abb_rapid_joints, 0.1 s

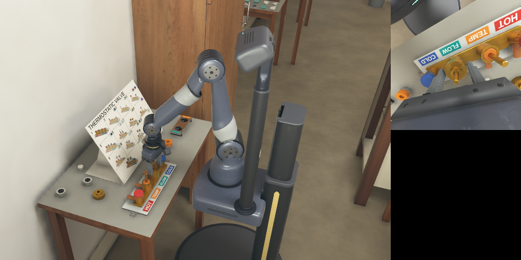R joints -21 19 116 0 45 -151, 349 109 71, 0 0 -100, 15 99 0, 54. Torso joints 485. Base. Camera -205 1280 1218, 25 -77 -59, -95 -32 3
MoveAbsJ [-20.7,19.3,115.7,-0.1,45.0,-150.5], vmax, fine, tool0;
g_MoveTo 54.3;
Set_torso [484.8];
Set_base [0.0,0.0,0.0];

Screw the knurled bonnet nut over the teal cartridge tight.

MoveAbsJ [-20.8,19.4,115.7,-0.2,44.9,-167.4], vmax, fine, tool0;
Set_base [-0.2,-0.2,0.0];
